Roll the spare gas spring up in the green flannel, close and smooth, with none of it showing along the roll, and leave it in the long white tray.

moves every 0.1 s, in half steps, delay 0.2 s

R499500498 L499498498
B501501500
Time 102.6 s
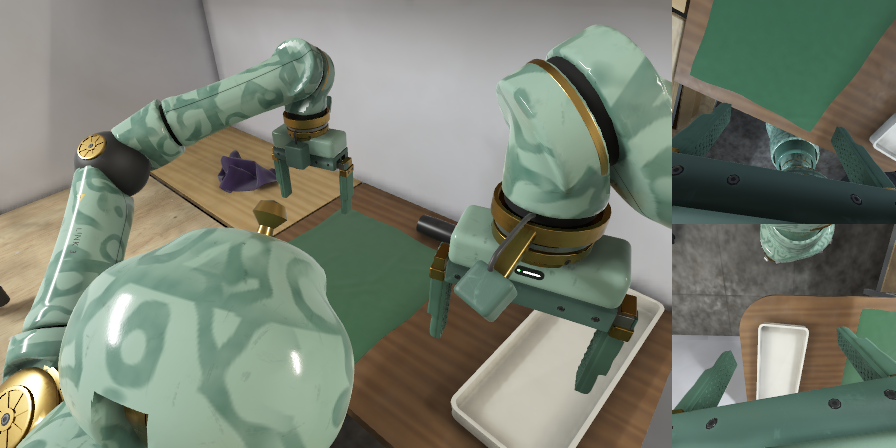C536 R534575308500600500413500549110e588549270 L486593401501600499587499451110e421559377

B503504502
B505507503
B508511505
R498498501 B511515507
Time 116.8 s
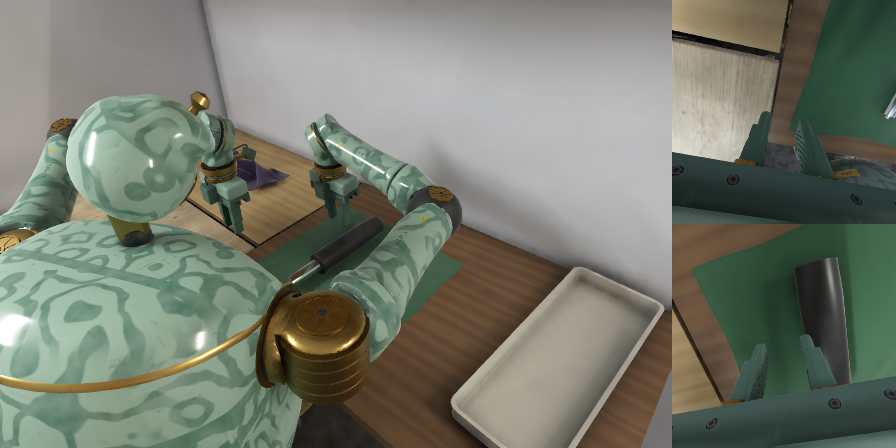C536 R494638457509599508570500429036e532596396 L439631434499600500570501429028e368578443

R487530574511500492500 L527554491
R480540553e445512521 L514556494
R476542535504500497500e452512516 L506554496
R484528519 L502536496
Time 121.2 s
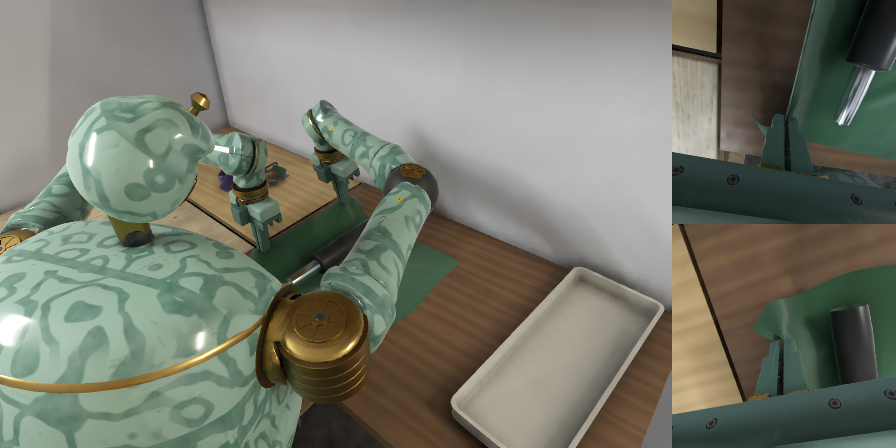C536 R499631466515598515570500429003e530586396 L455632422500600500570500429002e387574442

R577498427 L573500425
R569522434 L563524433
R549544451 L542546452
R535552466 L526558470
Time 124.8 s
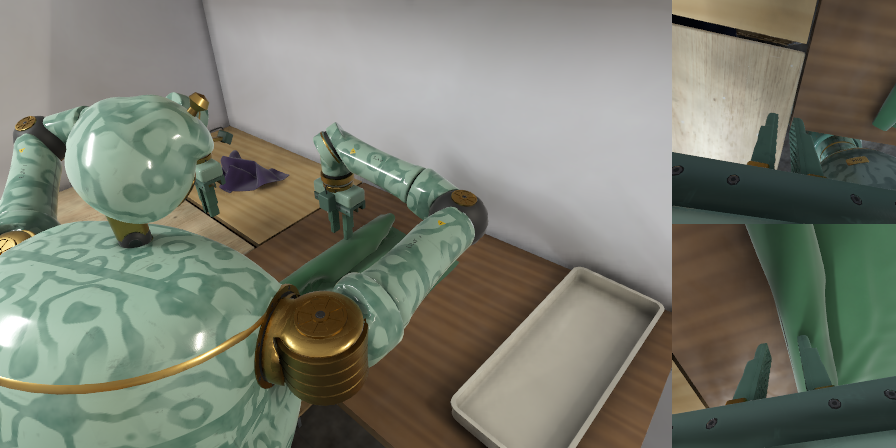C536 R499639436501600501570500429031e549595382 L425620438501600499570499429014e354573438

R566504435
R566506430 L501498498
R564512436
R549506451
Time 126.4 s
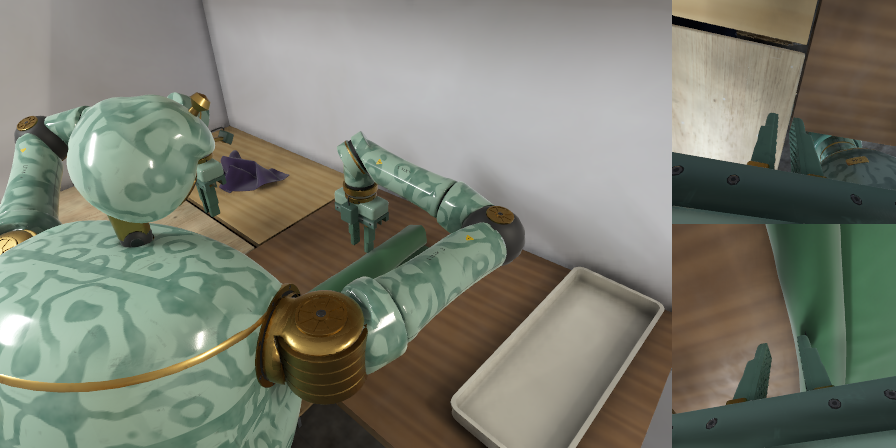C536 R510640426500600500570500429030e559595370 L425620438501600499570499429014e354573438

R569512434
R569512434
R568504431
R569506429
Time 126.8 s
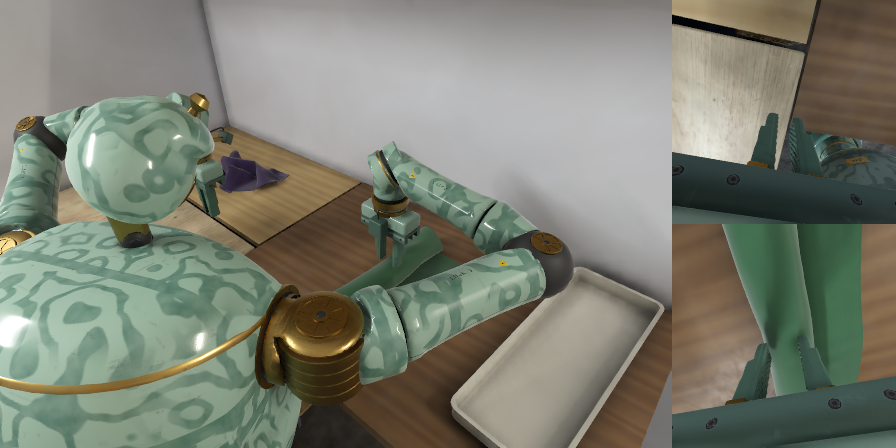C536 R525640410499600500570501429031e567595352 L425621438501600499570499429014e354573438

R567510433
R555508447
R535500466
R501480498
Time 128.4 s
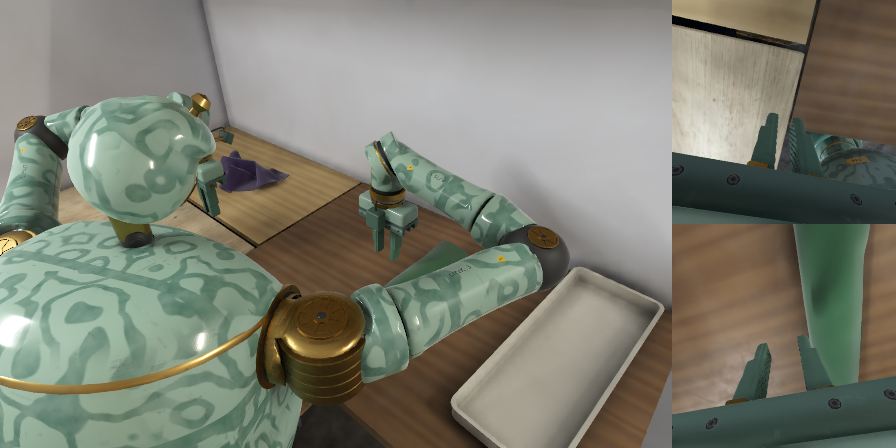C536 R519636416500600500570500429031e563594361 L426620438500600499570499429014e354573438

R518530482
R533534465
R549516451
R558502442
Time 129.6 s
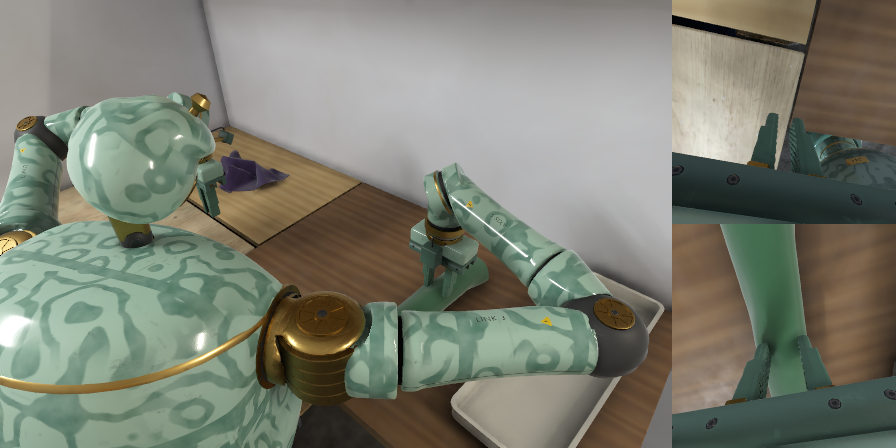C536 R542640392499600501570501429031e571595325 L425620438501600499570499429014e354573438

R487474491514500512500
R481486488517500515524
R480490486520500519500
R485492490514500516500
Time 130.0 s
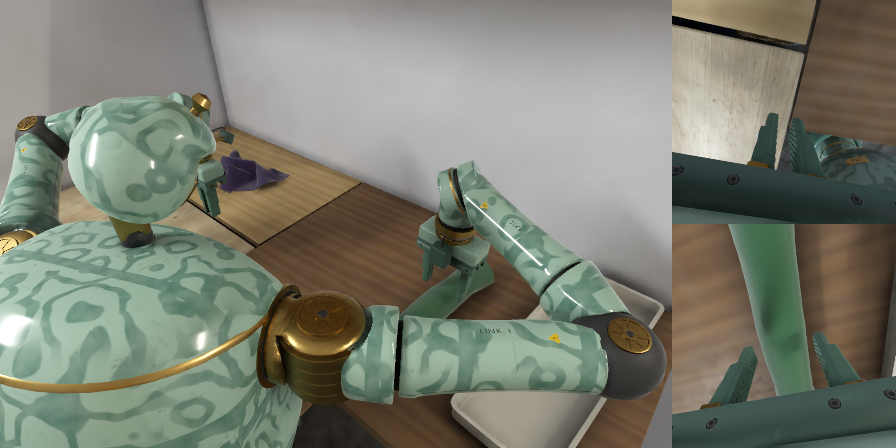C536 R541636390493599508570511429077e570594318 L425620438500600499570499429014e354573438

R492496494507500508500
hold
hold
hold
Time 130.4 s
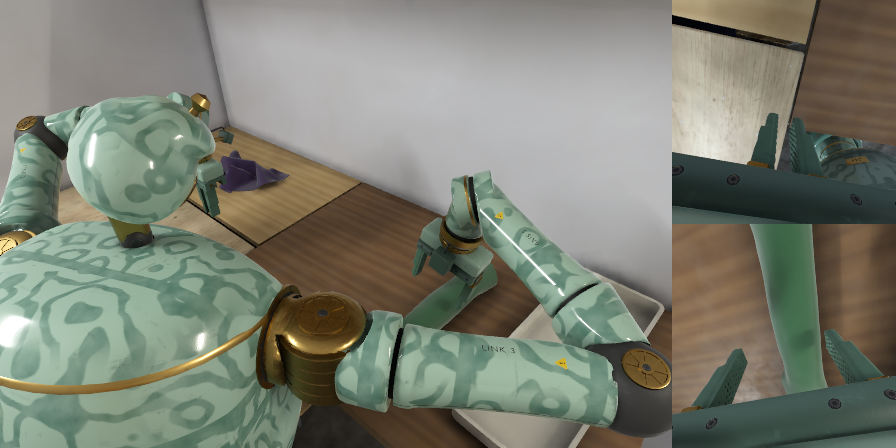C536 R539635388484597516569522431086e569594312 L425620438500600499570499429014e354573438

hold
hold
R501500498
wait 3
R505506489508508493500
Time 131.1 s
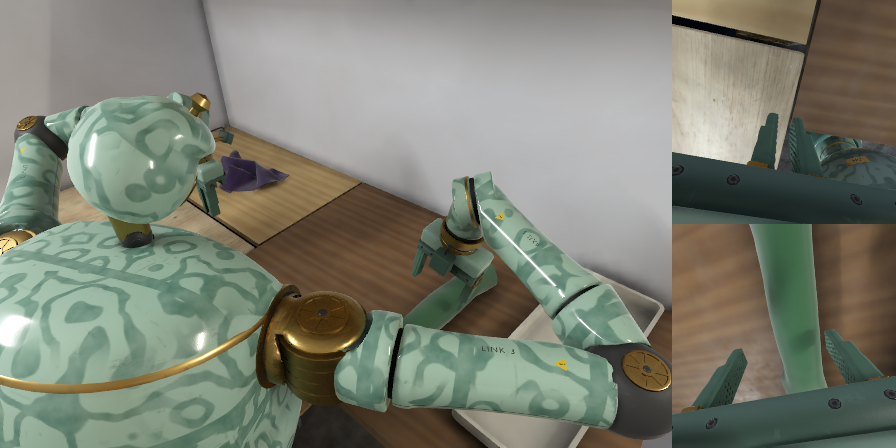C536 R539635388484597516569522431086e569594312 L426620438500600499570499429014e354573438

R510518480513516487500
R505540485511512487500
R497562501505506494492
R496564512
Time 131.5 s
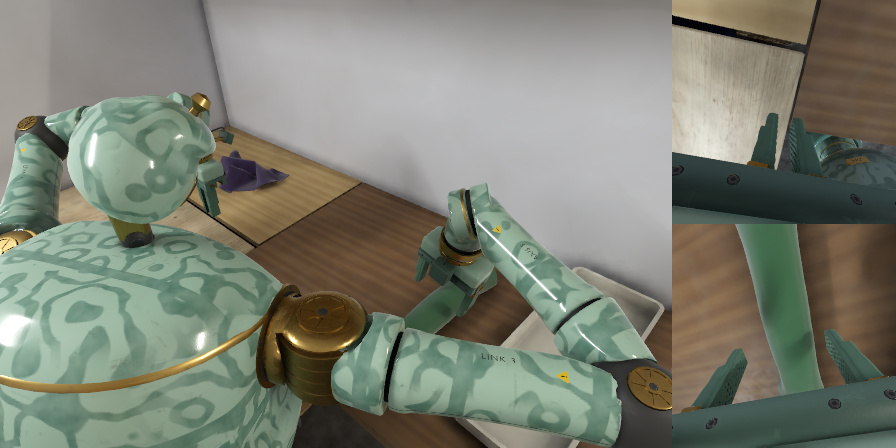C536 R540639385492597523565522427086e567594305 L425620438500600499570499429014e354573438

R496550512
R497524505
R498508499
hold
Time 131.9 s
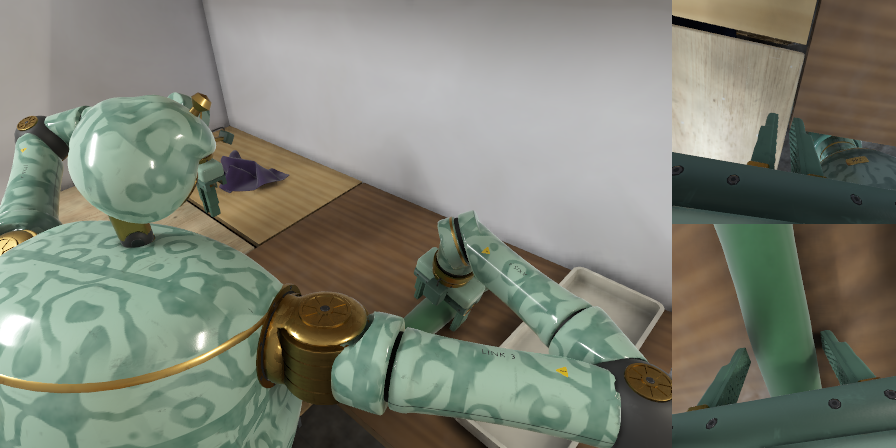C536 R539649388493597524564523427078e568595307 L426620438500600499570499429014e354573438

R500498500500500500460
R500498500500500500460
R500500500500500500460
R500498500500500500490
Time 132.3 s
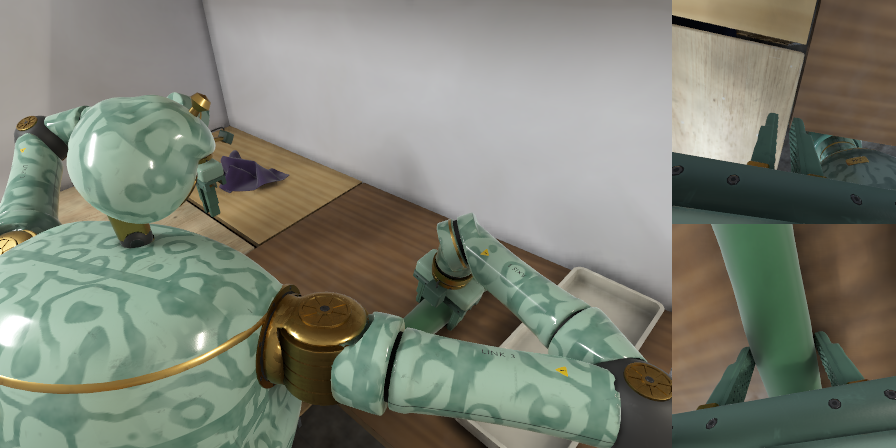C536 R539650388493597524564523427052e568595307 L426620438500600499570499429014e354573438

R500498500500500500490
R500500500500500500490
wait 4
R500486500
R500468500
R500438500
R500410496
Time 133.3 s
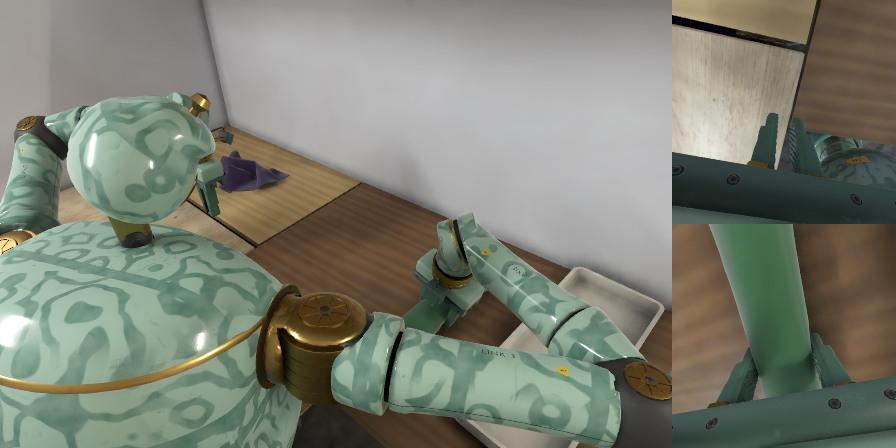C536 R540648388493597523564522427052e568595307 L426621438500600499570499429014e354573438

R508400488501500498500
R518408478497500496500
R533422461489500490500
R545436446481500484500
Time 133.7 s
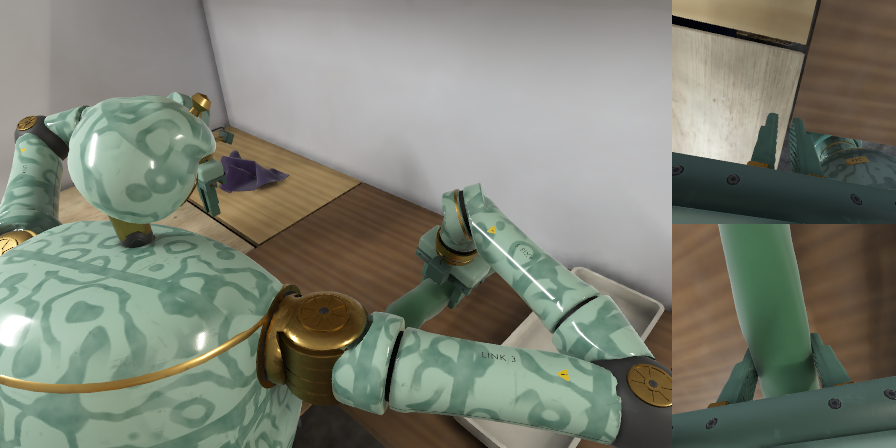C536 R541632386494597523565521427052e568593307 L426620438500600499570499429014e354573438

R553446439480500481500
R552456441482500482500
R531472460487500489500
R511486483
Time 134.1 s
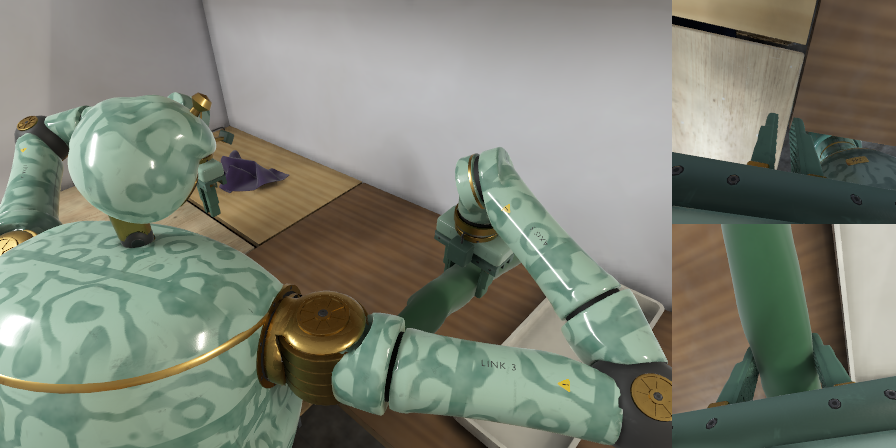C536 R552619374506599510566503425052e567592305 L426620438500600499570499429014e354573438

hold
hold
hold
hold
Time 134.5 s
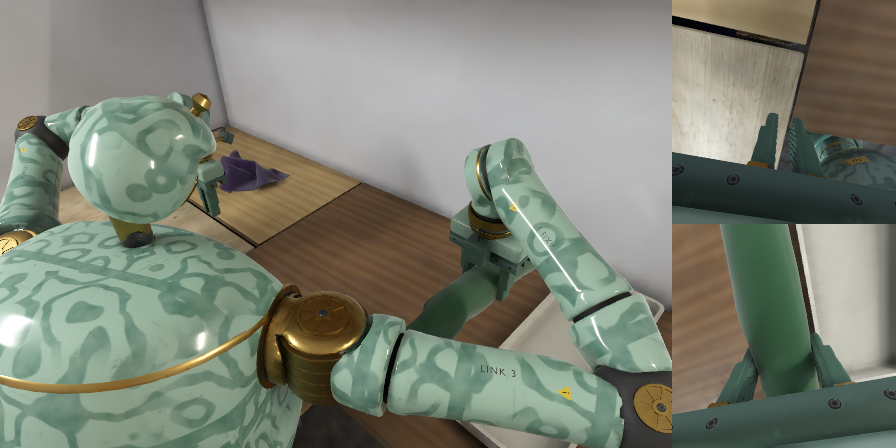C536 R554618372508599507566500425052e567592304 L426621438500600499570499429014e354573438

hold
hold
hold
R504496496
R538500486499502497500
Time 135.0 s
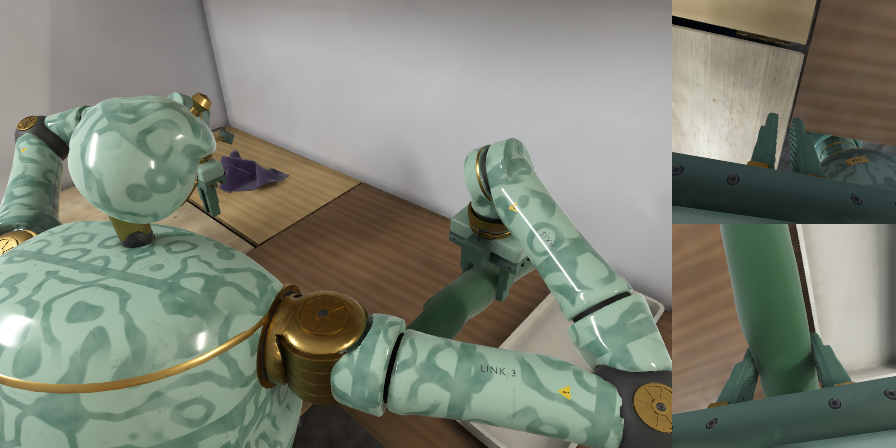C536 R553618372508599507566500425052e567592304 L426620438500600499570499429014e354573438

R575504475497502496500
R597506468496502496500e488502465
R601512468495502493500
R601512468495500493500
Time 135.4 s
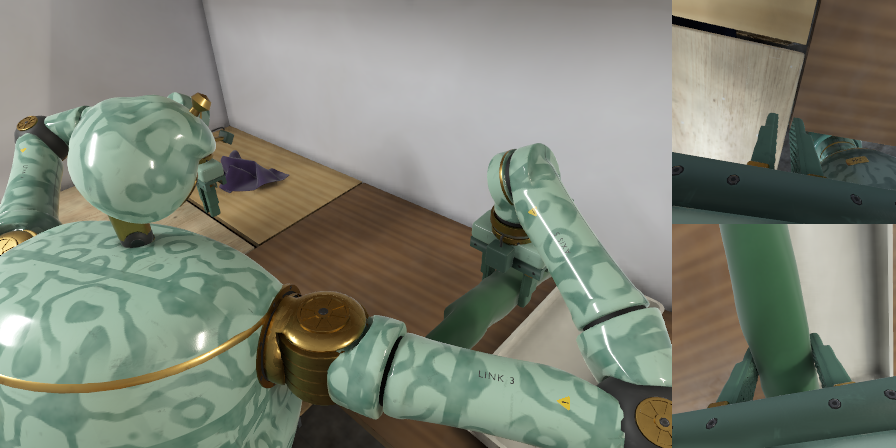C536 R569621367509599504565497424052e565592299 L426620438500600499570499429014e354573438

R597512468495500493500
R594514469495502493500
R583524472495502493500
R555546480
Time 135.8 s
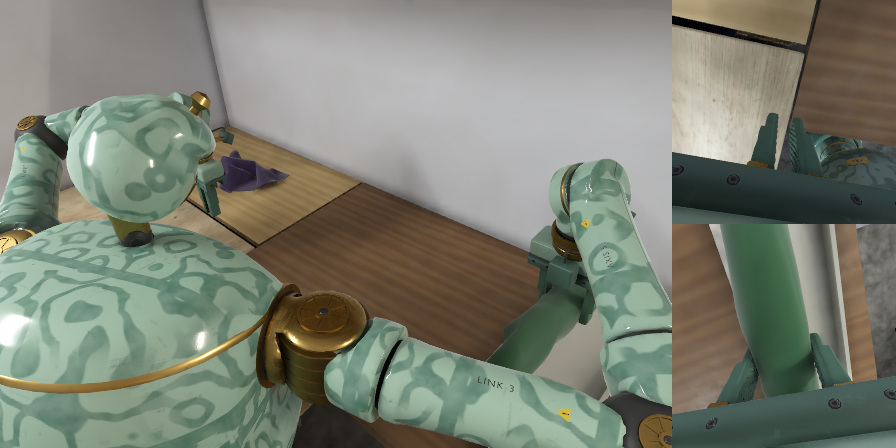C536 R590625361513599500565491424052e563591295 L426620438500600499570499429014e354573438

R524564492
R502564501e497516492
R492554507
R487542512501498498500
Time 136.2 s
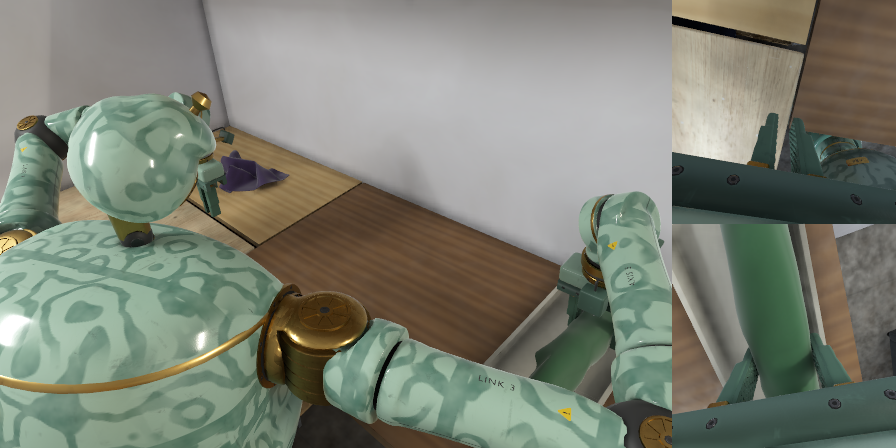C536 R595638360514599499564490424052e562593293 L426620438500600499570499429014e354573438

R487534513
R486526515501496498500
R487520513
R491510509
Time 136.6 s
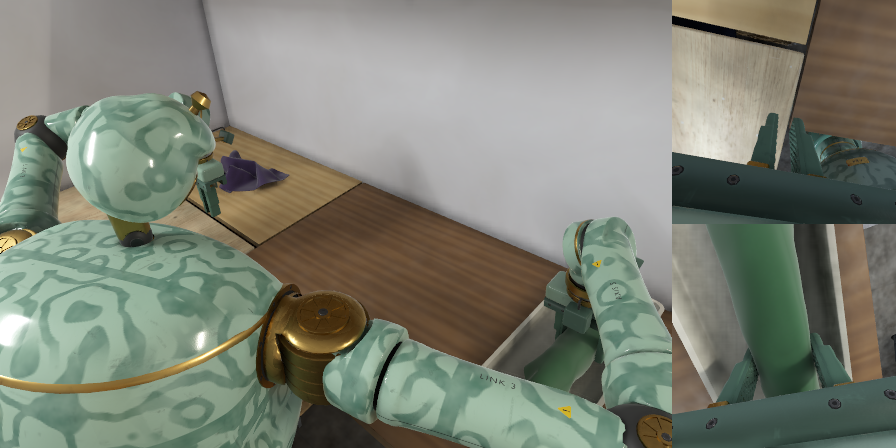C536 R593647363515599499565490425052e563594294 L426620438500600499570499429014e354573438

R496498503500498500500
hold
R498498499
hold
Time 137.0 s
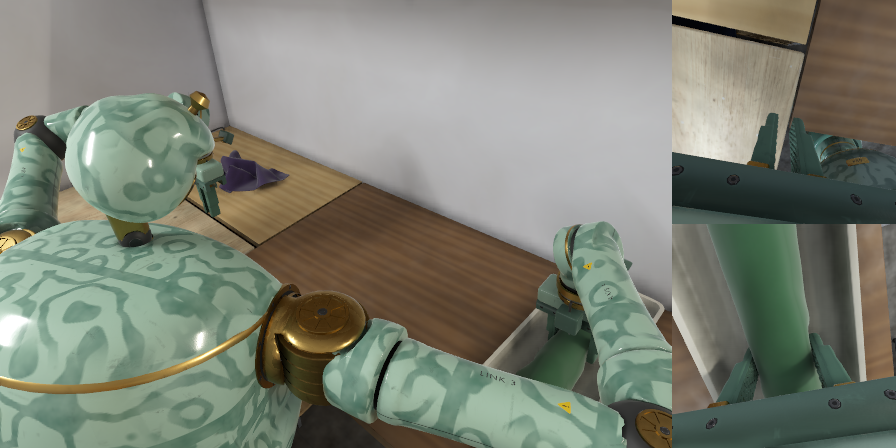C536 R592648364515599500566489426052e563594295 L426621438500600499570499429014e354573438

hold
R498500499499500502522
R496492500
R491454500
R486414502
R475396501
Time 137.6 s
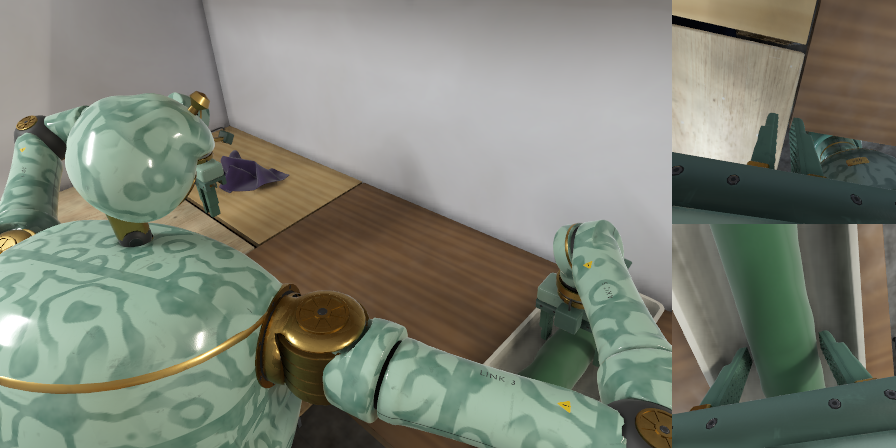C536 R591645364515599499566490426074e563594295 L426621438500600499570499429014e354573438

R461398503500500500500
R445410504
R431420508
R422424508
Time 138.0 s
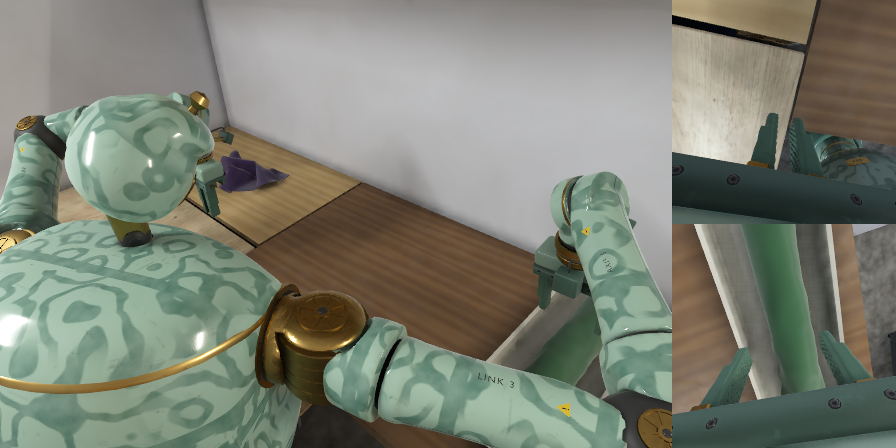C536 R584624364515599500566490426074e564591296 L426621438500600499570499429014e354573438

R422434508501500503500
R448458505e504490518
hold
hold
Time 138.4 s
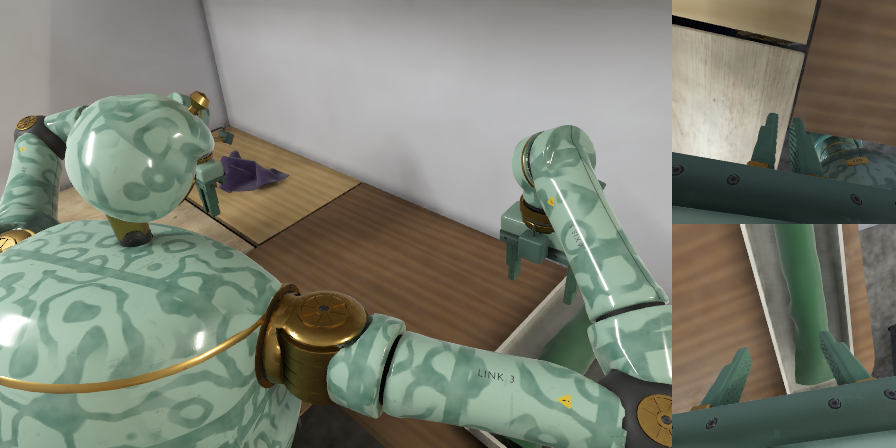C536 R570611366516599501566490426074e566589301 L425621438500600499570499429014e354573438

hold
hold
hold
R498500499
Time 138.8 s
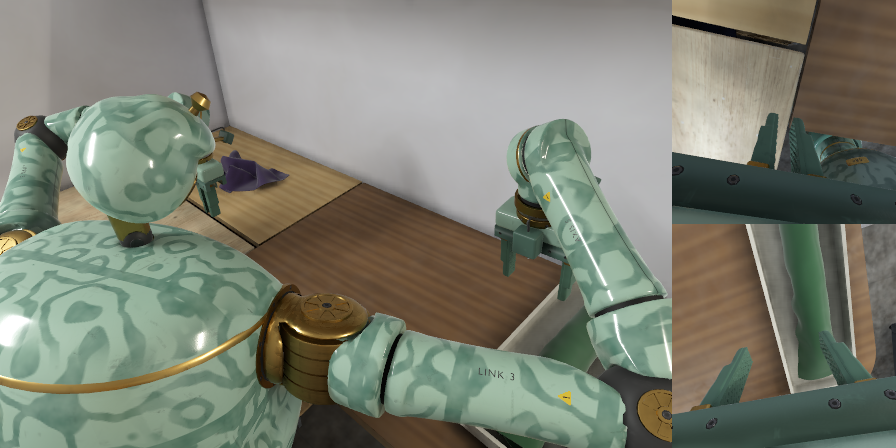C536 R570611366515599500566490426074e566589301 L426620438500600499570499429014e354573438

hold
hold
hold
hold
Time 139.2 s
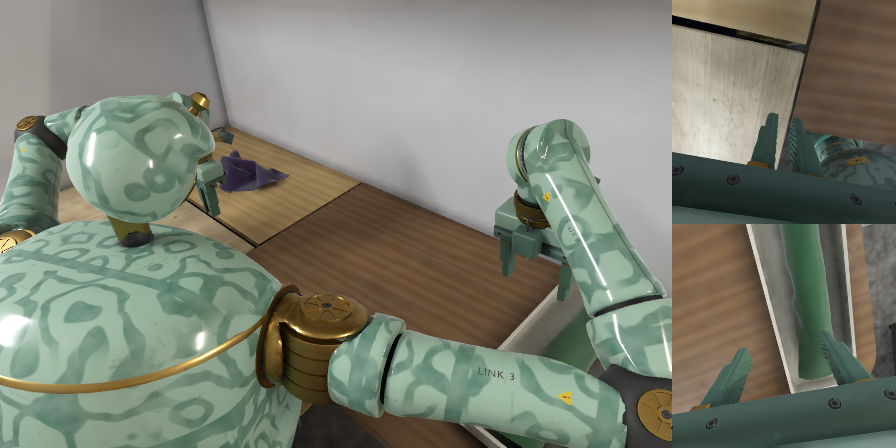C536 R570611366515599500566490426074e566589301 L426620438500600499570499429014e354573438

hold
hold
hold
hold
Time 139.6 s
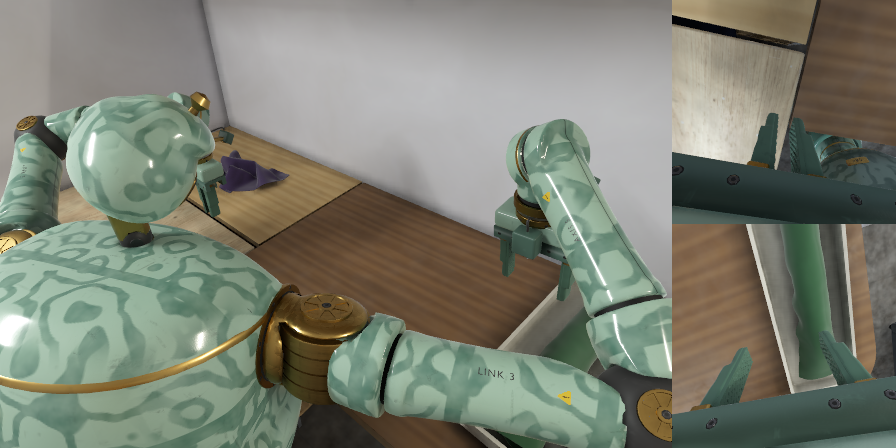C536 R570611366515599500566490426074e566589301 L426620438500600499570499429014e354573438

hold
hold
hold
hold
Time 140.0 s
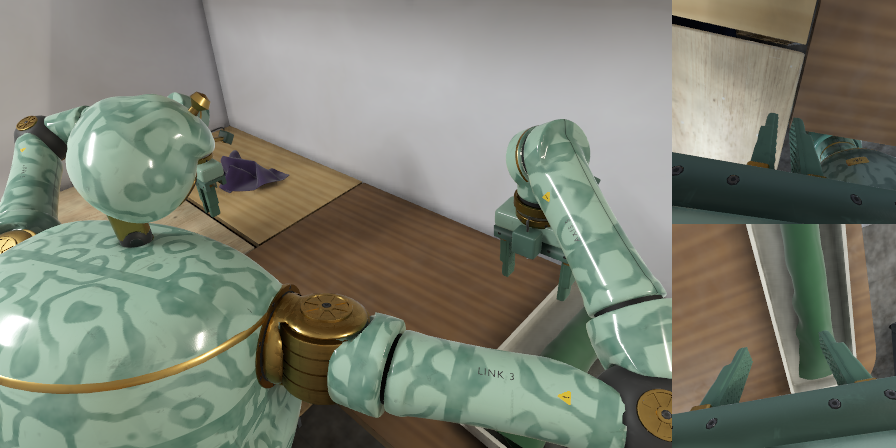C536 R570611366515599500566490426074e566589301 L426620438500600499570499429014e354573438

done
